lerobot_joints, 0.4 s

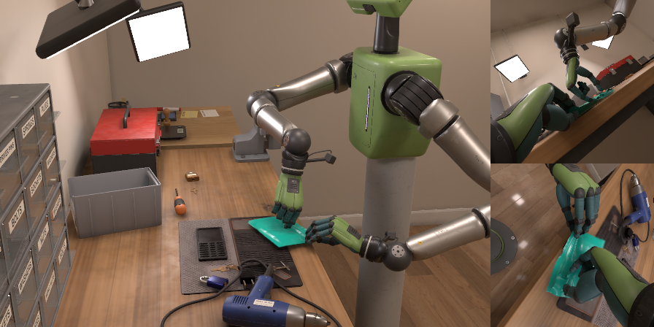R joints 74 -6 -95 92 -119 78 -169, 378 170 25, 17 -44 -88, 10 90 -42, 15, tips 15 26 124, 15 69 125, 6 44 74, -10 41 66, -21 40 59. L joints -45 27 14 114 -23 43 50, 331 270 12, 75 -47 -47, -39 25 -89, 0, tips 18 -46 122, 20 -59 127, 4 -54 125, -13 -50 122, -28 -52 109. Camera 739 1571 706, -16 -93 -34, -98 17 0
{"right_j1.pos": 74.5, "right_j2.pos": -6.2, "right_j3.pos": -95.1, "right_j4.pos": 91.7, "right_j5.pos": -118.7, "right_j6.pos": 78.0, "right_j7.pos": -169.3, "right_grip.pos": 16, "right_thumb_x.pos": 15.0, "right_thumb_y.pos": 26.0, "right_thumb_z.pos": 124.2, "right_index_x.pos": 15.2, "right_index_y.pos": 69.3, "right_index_z.pos": 125.3, "right_middle_x.pos": 6.2, "right_middle_y.pos": 43.5, "right_middle_z.pos": 74.3, "right_ring_x.pos": -9.5, "right_ring_y.pos": 40.6, "right_ring_z.pos": 66.2, "right_little_x.pos": -20.9, "right_little_y.pos": 39.6, "right_little_z.pos": 59.4, "left_j1.pos": -45.2, "left_j2.pos": 26.7, "left_j3.pos": 13.9, "left_j4.pos": 113.8, "left_j5.pos": -23.0, "left_j6.pos": 42.5, "left_j7.pos": 50.3, "left_grip.pos": 0, "left_thumb_x.pos": 18.0, "left_thumb_y.pos": -46.4, "left_thumb_z.pos": 121.9, "left_index_x.pos": 20.4, "left_index_y.pos": -59.4, "left_index_z.pos": 126.8, "left_middle_x.pos": 3.6, "left_middle_y.pos": -54.3, "left_middle_z.pos": 124.9, "left_ring_x.pos": -12.6, "left_ring_y.pos": -50.3, "left_ring_z.pos": 122.1, "left_little_x.pos": -28.1, "left_little_y.pos": -51.7, "left_little_z.pos": 109.3}

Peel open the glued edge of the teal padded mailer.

{"right_j1.pos": 74.7, "right_j2.pos": -4.7, "right_j3.pos": -95.4, "right_j4.pos": 91.9, "right_j5.pos": -118.5, "right_j6.pos": 78.4, "right_j7.pos": -169.4, "right_grip.pos": 17, "right_thumb_x.pos": 15.2, "right_thumb_y.pos": 26.0, "right_thumb_z.pos": 124.2, "right_index_x.pos": 14.2, "right_index_y.pos": 71.1, "right_index_z.pos": 126.5, "right_middle_x.pos": 6.1, "right_middle_y.pos": 43.7, "right_middle_z.pos": 73.5, "right_ring_x.pos": -9.6, "right_ring_y.pos": 40.5, "right_ring_z.pos": 65.5, "right_little_x.pos": -20.7, "right_little_y.pos": 39.6, "right_little_z.pos": 59.5, "left_j1.pos": -45.3, "left_j2.pos": 26.8, "left_j3.pos": 14.1, "left_j4.pos": 113.8, "left_j5.pos": -22.9, "left_j6.pos": 42.6, "left_j7.pos": 50.4, "left_grip.pos": 0, "left_thumb_x.pos": 19.4, "left_thumb_y.pos": -70.1, "left_thumb_z.pos": 109.7, "left_index_x.pos": 19.5, "left_index_y.pos": -37.7, "left_index_z.pos": 118.2, "left_middle_x.pos": 4.4, "left_middle_y.pos": -47.0, "left_middle_z.pos": 121.4, "left_ring_x.pos": -12.5, "left_ring_y.pos": -49.8, "left_ring_z.pos": 121.9, "left_little_x.pos": -27.1, "left_little_y.pos": -50.7, "left_little_z.pos": 109.3}
